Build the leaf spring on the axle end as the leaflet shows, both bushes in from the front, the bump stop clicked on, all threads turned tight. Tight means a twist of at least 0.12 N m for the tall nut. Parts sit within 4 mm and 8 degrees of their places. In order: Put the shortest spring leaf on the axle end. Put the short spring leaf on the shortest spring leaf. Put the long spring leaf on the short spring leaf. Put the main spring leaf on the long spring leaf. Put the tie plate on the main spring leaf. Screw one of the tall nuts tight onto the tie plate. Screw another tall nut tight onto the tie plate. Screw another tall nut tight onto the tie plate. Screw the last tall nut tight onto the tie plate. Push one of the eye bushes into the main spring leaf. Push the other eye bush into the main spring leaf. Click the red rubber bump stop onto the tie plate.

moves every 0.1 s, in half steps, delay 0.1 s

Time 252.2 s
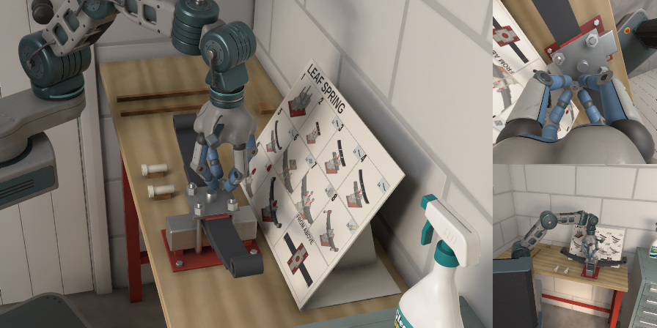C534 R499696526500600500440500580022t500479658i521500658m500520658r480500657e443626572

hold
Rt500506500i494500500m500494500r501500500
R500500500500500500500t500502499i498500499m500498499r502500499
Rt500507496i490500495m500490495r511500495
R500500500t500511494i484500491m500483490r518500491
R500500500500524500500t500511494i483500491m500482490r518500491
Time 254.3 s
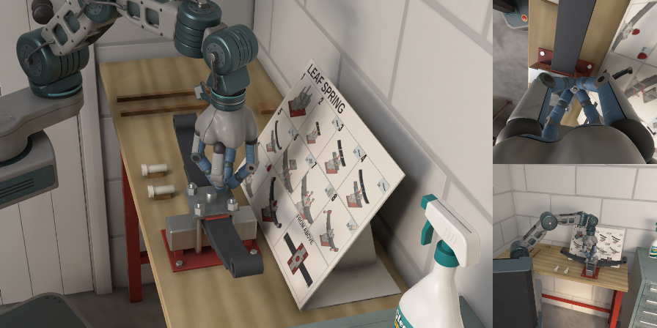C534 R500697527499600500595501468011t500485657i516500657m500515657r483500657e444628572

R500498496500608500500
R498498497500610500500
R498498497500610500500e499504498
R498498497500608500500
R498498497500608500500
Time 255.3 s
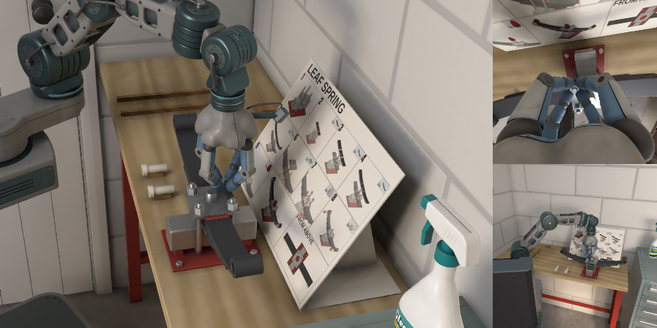C534 R500698527500600500433500426011t500485657i515500657m500515657r483500657e444627571

R497498499500608500500
R499498498500608500500
R498498501500586500500
R500498500500544500500
hold
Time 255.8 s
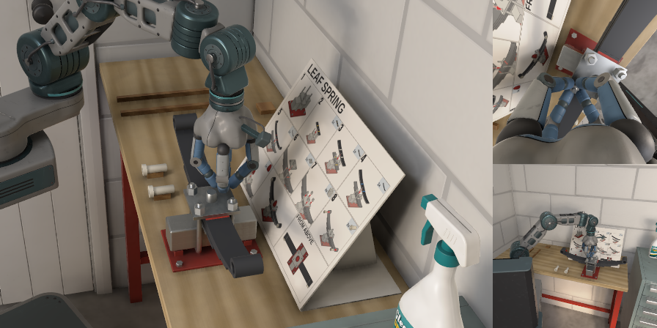C534 R500698527500600500400500504011t500485657i515500657m500515657r483500657e443628572

Rt500512494i481500489m499480489r520500489
Rt500509495i484500491m499484491r517500491
Rm499483491
Rm499483491
Rt500510496m499483491
R500496500
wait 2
R498494501t500507497i488500494m499487494r513500494
R498490501500492500500t500502499i496500498m500496498r504500498
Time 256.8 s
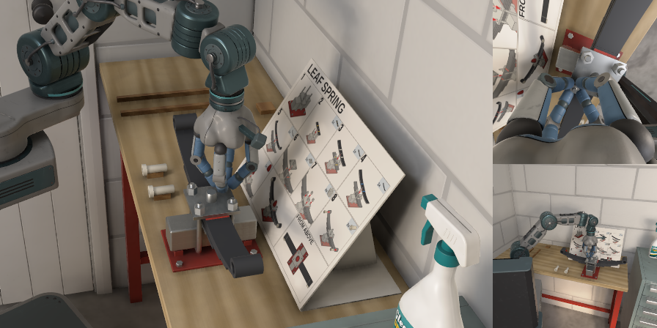C534 R500697527500600500401500515012t500485658i516500657m500516658r483500657e443627572

R500486500500456500500t500499500i501500500m500501500r499500500
R500486500500416500500t500497500i503500500m500503500r497500500
R500492500500396500500t500496500i504500500m500503500r496500500e500504500
R499502498500392500500t500496500m500504500r498500500e501506497
R499502498500392500500
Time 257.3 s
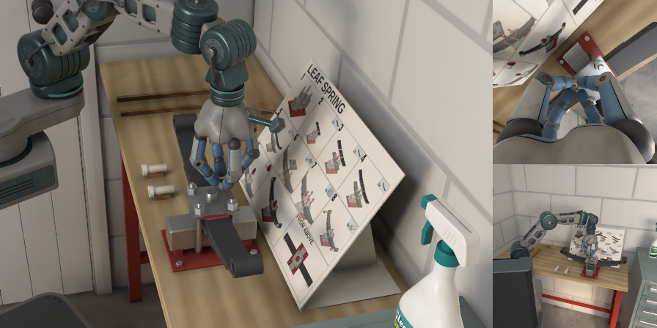C534 R500695527500600500406500465017t500482658i518500658m500518658r480500658e443627572

R499500498500392500500
R500500500500392500500
R500500500500392500500e502506499
R500500500500392500500
R498500501500392500500
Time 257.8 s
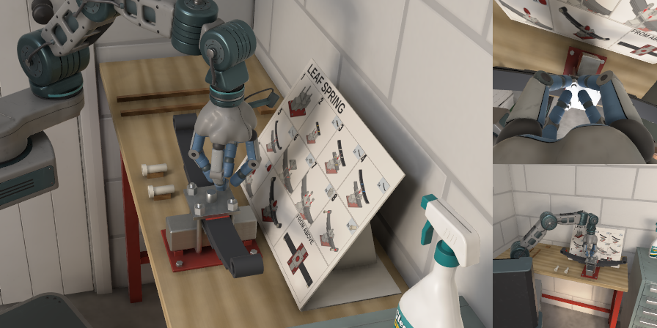C534 R500695526500600500487500401022t500480658i520500658m500521658r479500658e443627572

R500500500500392500500
R500500500500392500500
R501500502500390500500
R501500502500390500500
R500500500498392501500
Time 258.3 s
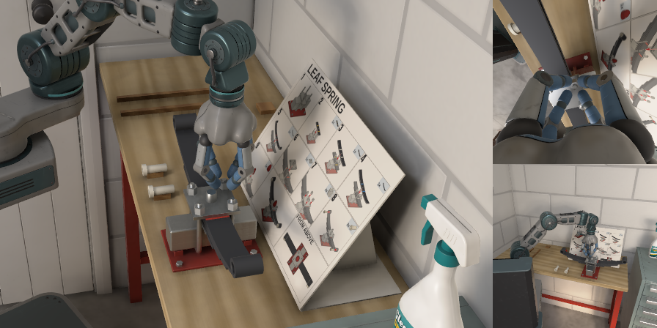C534 R500695527500600500576500435022t500480658i520500658m500521658r479500658e443627571

R499500498498392501500e505504502
R500500500500392500500
R498500501500392500500
R500500500500392500500
R500500500500392500500
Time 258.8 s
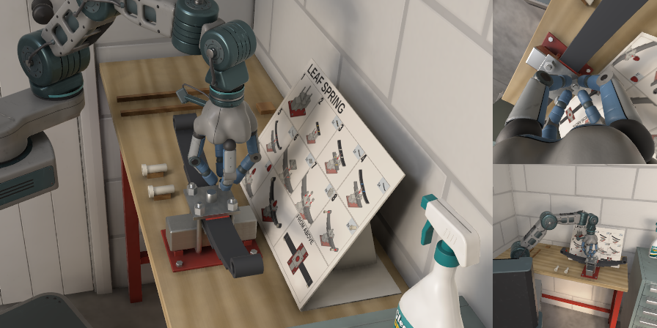C534 R499695527500600500596500528022t500480658i520500658m500521658r479500658e443627572

R500500500500392500500
R500498500498392501500e501504506
R501498502498390501500
R501500502500390500500
R499502498500392500500
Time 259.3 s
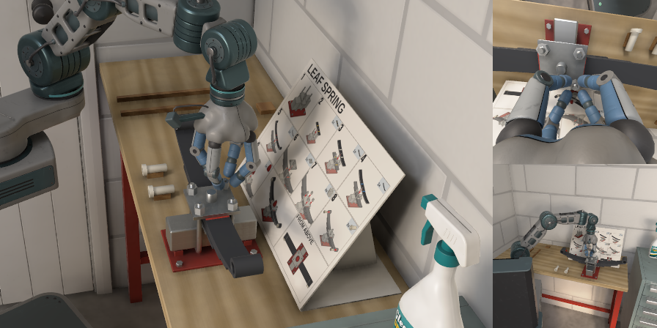C534 R500695527500600500528501596022t500480658i520500658m500521658r479500658e444627572

R499500498500392500500
R499502503500392500500e500500500
R500506500500398500500
R500508500500436500500
R500508500500476500500t500506500i494500500m500494500r505500500
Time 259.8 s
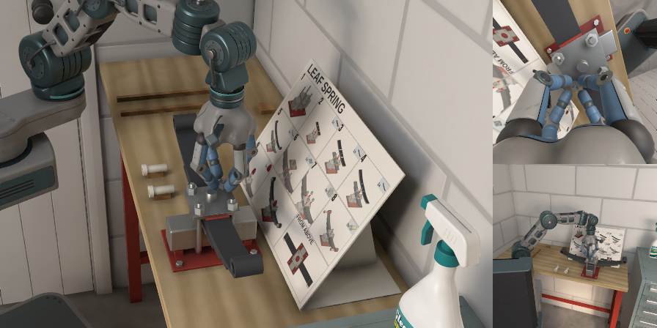C534 R499696526500600500440500580022t500480658i520500658m500521658r479500658e443626572

hold
Rt500506500m500494500r505500500
Rt500501499i494500499m500499499r500500499
Rt500507496i491500495m500489494r509500495
Rt500512493i484500490m500481489r518500490
R500500500500508500500t500514493i481500489m500478488r521500489
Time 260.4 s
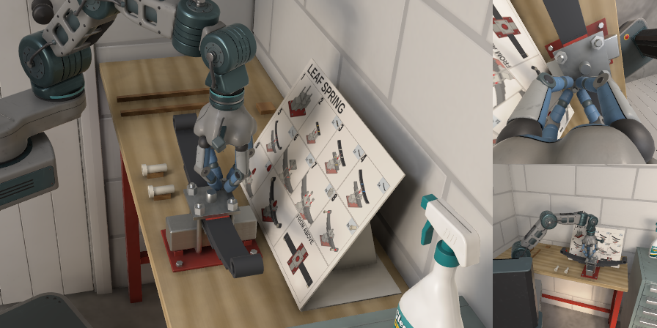C534 R499697527500600500436500577015t500484658i515500658m500518658r482500658e444626572

R500498500500544500500t500511495i485500492m500482491r517500492
R500498500500584500500t500511495
R500498500500604500500i484500491m500481490r518500491e498504501
R500500500500608500500t500513493i482500489m500479488r520500489
R500500500500608500500t500514492i480500488m500477487r522500487
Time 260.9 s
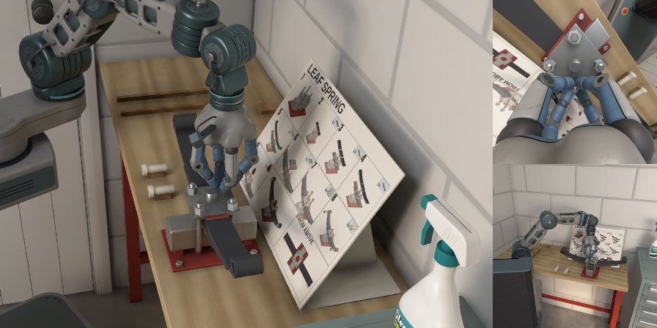C534 R499697527500600500481500598013t500485657i514500657m500517658r483500657e443626572

R502500499500608500500t500515492i479500487m500476486r523500487
R502498499498610501500e505508502
R502498499498610501500
R502498499500608500500
R501498497500608500500
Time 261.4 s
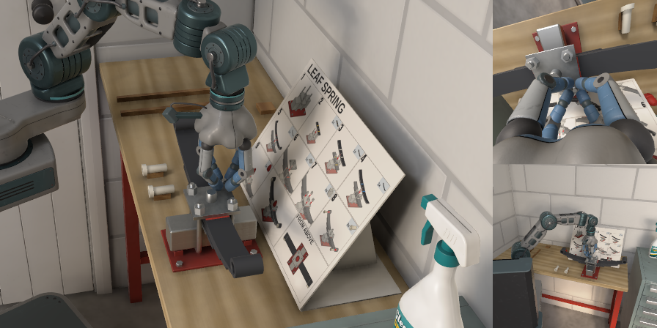C534 R499697527499600500565501576013t500485657i514500657m500517658r484500657e444628572

R501498497500608500500
R501498497500610500500
R501498497500610500500
R500498496500608500500
R500498496500608500500e499506498
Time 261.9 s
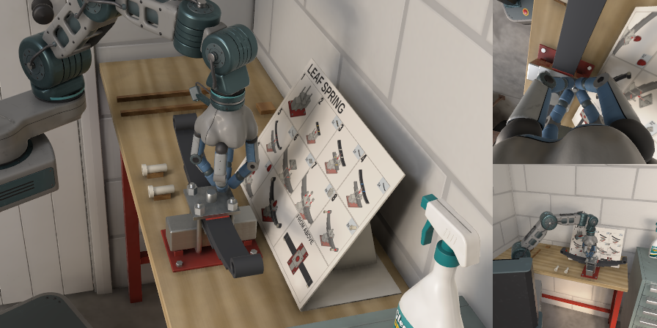C534 R499697527499600500597501477013t500485657i514500657m500517658r484500657e444628572

R500498496499610498500
R500500496499610498500
R498498497500608500500
R498498497500608500500
R498498497500610500500e501502497
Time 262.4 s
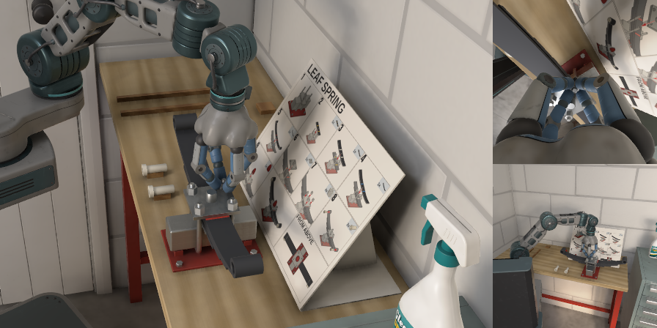C534 R500698527500600500535500406013t500485657i514500657m500517658r484500657e444628572

R498498497500610500500
R498498497500608500500
R496498498500608500500
R496498498500610500500
R496498498500610500500e497506502
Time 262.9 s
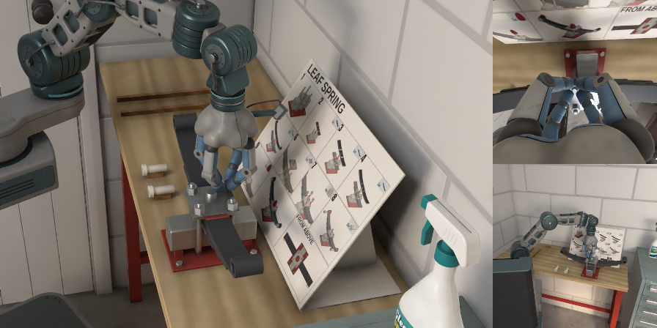C534 R500698527500600500441500420013t500485657i514500657m500517658r484500657e444628571

R497500499500608500500
R497498499500608500500
R497498499500602500500
R498498501500566500500
hold
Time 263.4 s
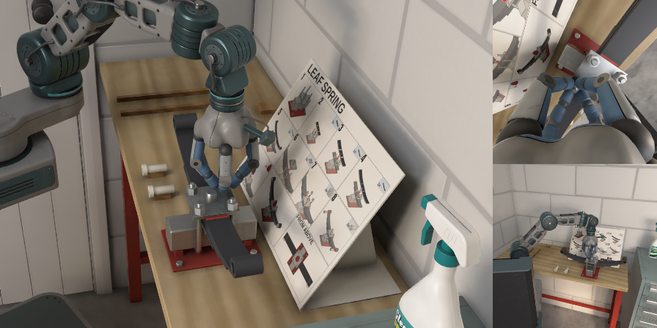C534 R500698527500600500400500504013t500485657i514500657m500517658r484500657e443628571

hold
hold
R498494501t500507497i489500495m499487494r512500494
R498490501500492500500t500501500i499500500m500500499r499500500
R498488501500456500500t500498500i502500500m500502500r498500500
R498486501500416500500t500496499i504500499m500504499r496500499
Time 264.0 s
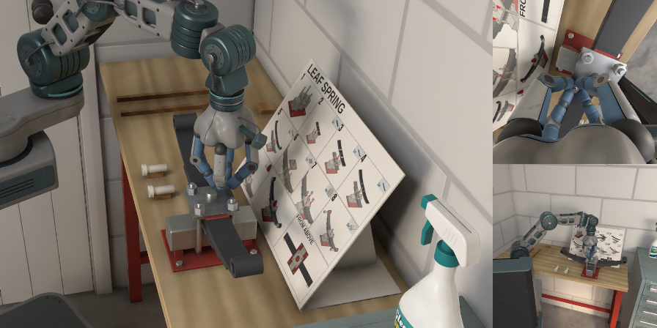C534 R500697527500600500401500513014t500484658i515500658m500517658r483500658e443627571

R498492501500396500500m500503500
R502500499500392500500r498500500e502504499
R501502497500392500500i502500500
R500500500500392500500i502500501
R499500498500390500500e502504499
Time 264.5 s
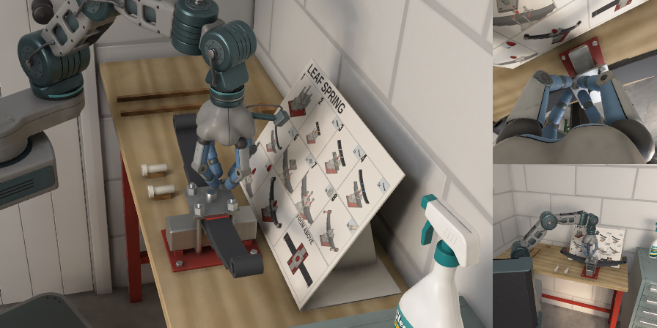C534 R500696527500600500427500432021t500480657i519500657m500521658r479500657e443627572

R500500500500390500500
R500500500500392500500
R500500500500392500500e499504503
R500500500500392500500
R500500500500392500500
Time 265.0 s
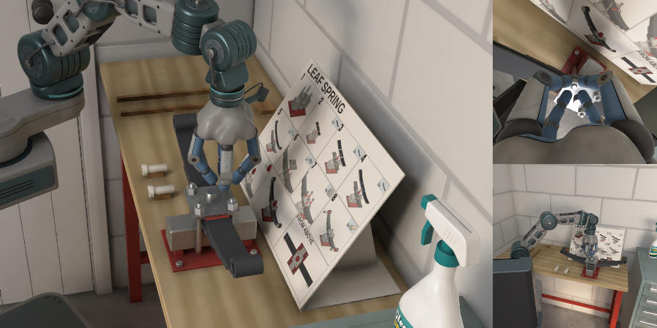C534 R499695526500600500508500400022t500480657i520500658m500521658r479500657e443628572

R500500500500390500500
R500500500500390500500
R501500502500392500500e501508502
R500500500500392500500
R500500500500392500500
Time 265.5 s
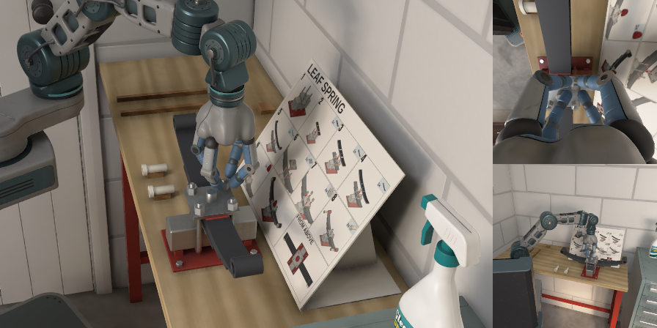C534 R499696526500600500592500461022t500480657i520500658m500521658r479500657e443628572

R500500500500392500500
R500500500498392501500
R500498500498390501500
R498498501500390500500
R500500500500392500500
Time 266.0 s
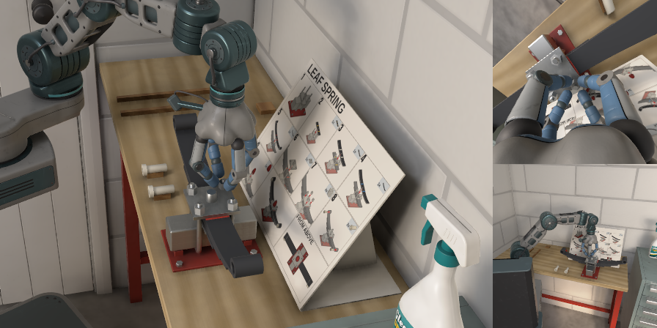C534 R499695527500600500583500556022t500480657i520500658m500521658r479500657e444627572

R500500500500392500500
R501500502500392500500
R500500500500392500500e502504499
R499500498500392500500
R498504501500390500500
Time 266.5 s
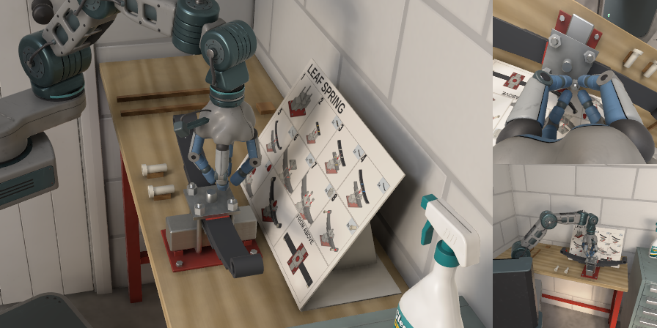C534 R500696527500600500508500600022t500480657i520500658m500521658r479500657e443627572

R500506500500398500500
R500508500500436500500
R500508500500476500500t500504501i495500500m500494500r505500500
hold
Rt500504500i495500500r505500500
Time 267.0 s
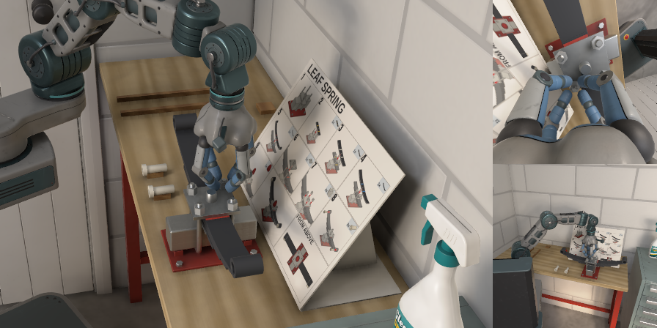C534 R499697527500600500435500576020t500481657i520500658m500520658r480500657e444627572

Rt500500499i495500500m500499500r500500499
Rt500504498i496500498m500494497r505500498
Rt500510495i488500493m500485492r513500493
Rt500513495i484500491m500481490r518500491
hold
R500500500499506498500t500511495
R500500500499544498500
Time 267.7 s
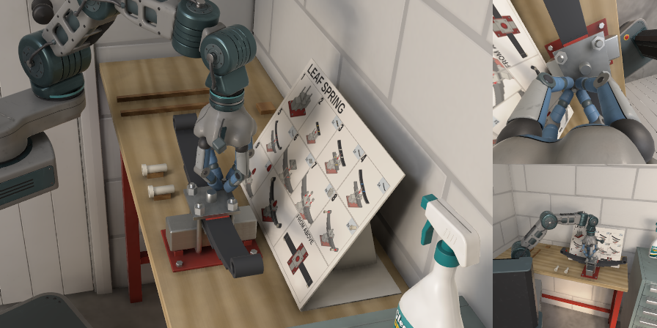C534 R499697526500600500435500576013t500484657i514500657m500516658r483500657e444627572

R500500500500584500500
R500500500501604502500t500511494i485500491m500481490r518500491e501510502
R500500500500608500500t500513493i482500489m500479488r520500489
R502500499500610500500t500514492i480500488m500477486r522500487
R502500499500610500500i479500488m500476486r523500487
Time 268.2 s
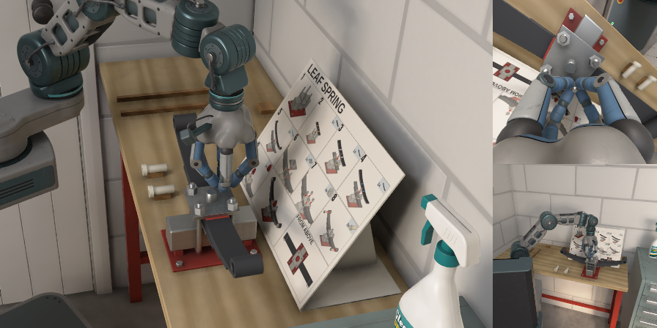C534 R499697527500600500490500599013t500484657i514500657m500516658r483500657e443627572

R502500499500608500500
R502498499500608500500
R501500497500610500500e503508498
R501500497500610500500
R501498497500608500500
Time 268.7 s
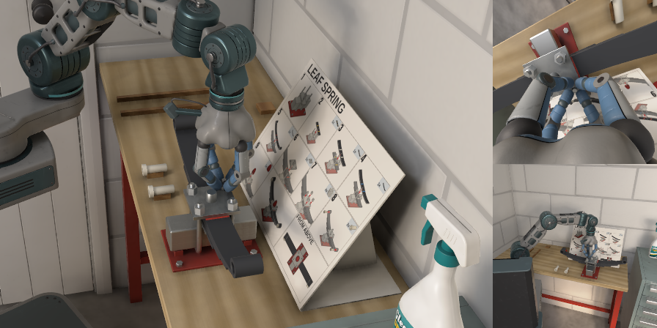C534 R499698527500600500578500563013t500484657i514500657m500516658r484500657e443628572

R502500496500608500500
R501500497500610500500
R500498496500610500500
R500500496500608500500e501506497
R500500496500608500500
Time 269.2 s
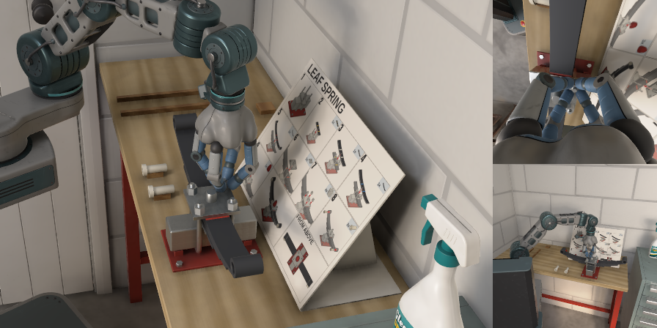C534 R500698527499600500591501459013t500484657i514500657m500516658r484500657e444628572

R500498496500610500500
R498500497500610500500
R498500497499610498500
R498500497499610498500
R498500497500610500500e501502497
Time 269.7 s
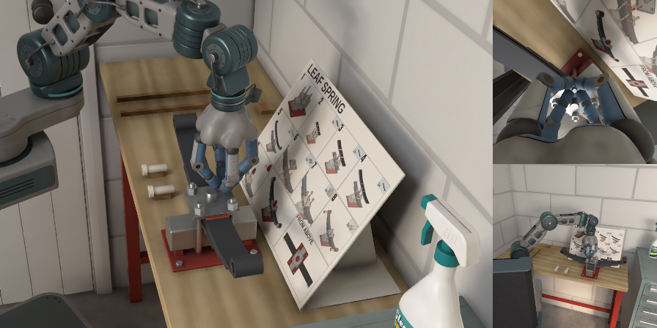C534 R500698527500600500516500401013t500484657i514500657m500516658r484500657e444628572

R498500497500608500500
R496498498500608500500
R496500498500610500500
R497500499500610500500
R497500499500608500500
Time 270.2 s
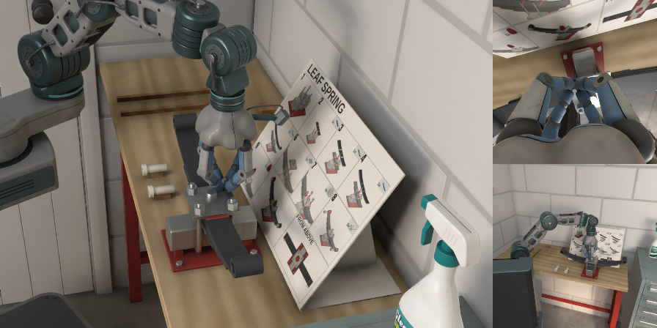C534 R500698527500600500426500433013t500484657i514500657m500516658r484500657e444628572

R497500499500608500500e500502500
R497500499500602500500
R498500501500566500500i479500487m499476486
Rm499476486
Rm499476486
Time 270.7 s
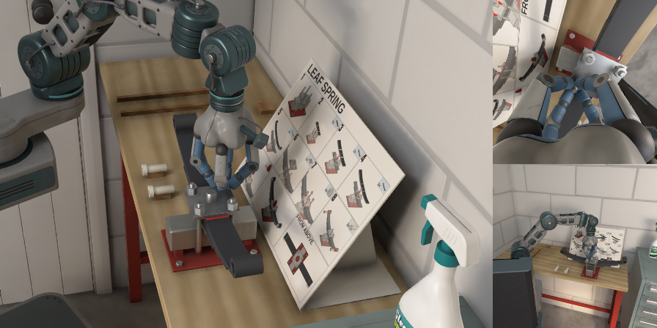C534 R500698526500600500401500514013t500484657i514500657m500516658r484500657e443627572

Rt500510496i486500492m498483491r516500492
Rt500510495i484500491m498482490r517500491
R498498501t500505498i492500496m499490496r509500496
R498494501t500500499i499500500m500499500r501500500
R498492501500476500500t500498500i502500500m500502500r498500500
R500490500500434500500t500497499i503500499m500503499r497500499
R500492500500402500500i502500499e502502499
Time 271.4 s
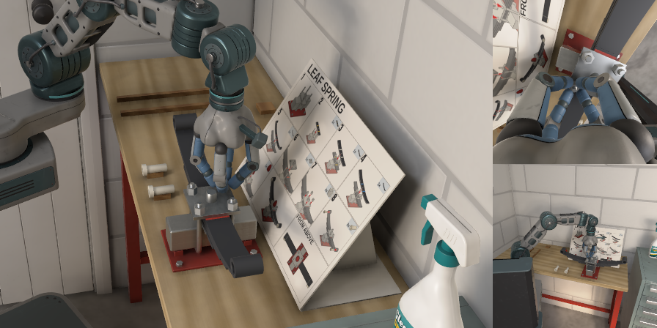C534 R499697527500600500400500509016t500482657i516500658m500517658r482500658e443627572

R500496500500390500500t500499500i503500500m500503500e500506500
R500500500500388500500t500499500r499500500
R499500498500390500500i502500500m500501500
R502500499500390500500t500499500
R500500500500388500500i501500500e503504498
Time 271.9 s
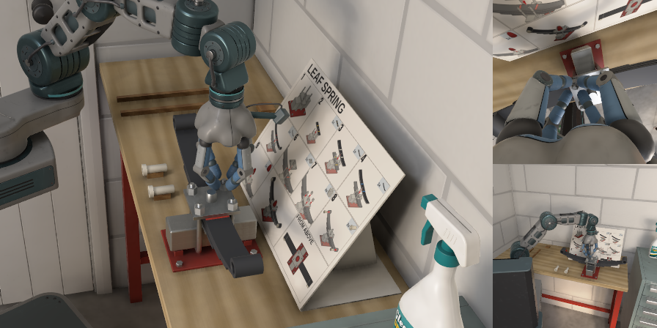C534 R499696526500600500436500424021t500480657i519500657m500520658r480500657e443627572

R500500500500388500500
R500500500500390500500
R500500500500390500500
R500500500500388500500e503504498
R500500500500388500500
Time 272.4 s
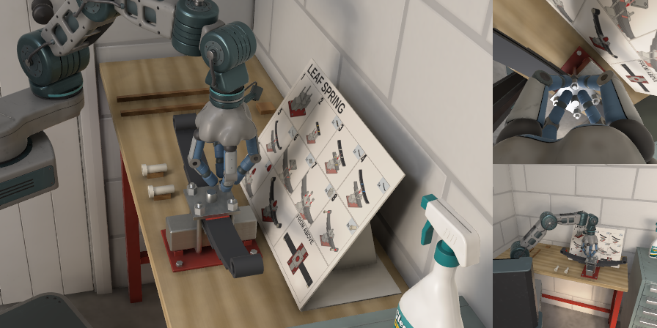C534 R499696527500600500531500405022t500480657i520500657m500520657r480500657e443627572

R500500500500390500500
R501500502500390500500
R500500500500390500500
R500500500500390500500e503506498
R500500500500388500500
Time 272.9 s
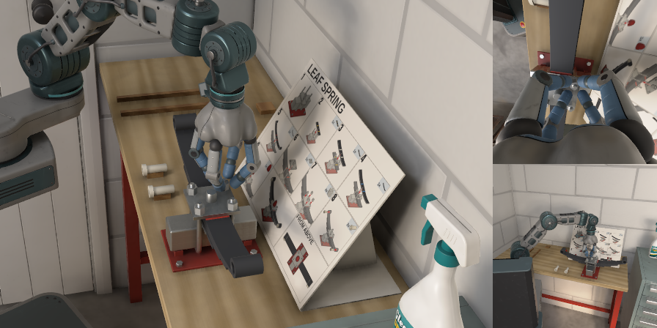C534 R499696527500600500597500476022t500480657i520500657m500520657r480500657e443627572

R500500500500388500500
R500498500498390501500
R500500500498390501500
R499500503500388500500
R498502501500388500500
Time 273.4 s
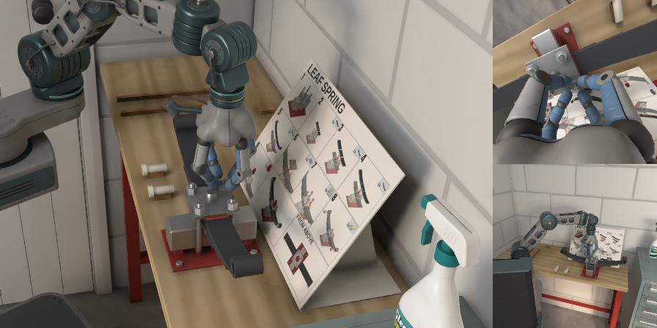C534 R499696527500600500572500570022t500480657i520500657m500520657r480500657e444627572

R499504498500390500500e502502499
R500506500500414500500
R500508500500456500500
R500508500t500504500i496500500m500495500r504500500
R500504500
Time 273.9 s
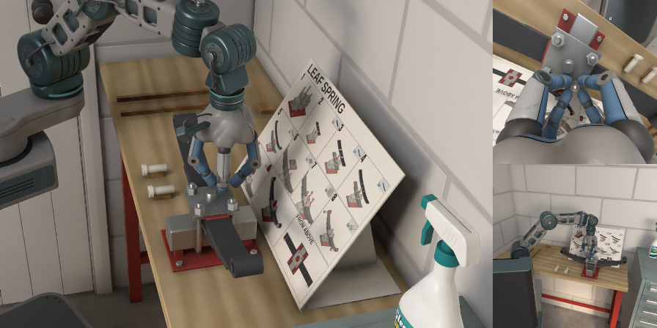C534 R499697527500600500500500600022t500479657i520500657m500520657r480500657e444627572

Ri496500500m500495500
Rt500504500i496500500m500501499
Rt500502499i495500498m500493497r505500498
Rt500508495i486500492m500483491r515500492
Rt500510494i483500490m500479489r518500490
Rm500481490
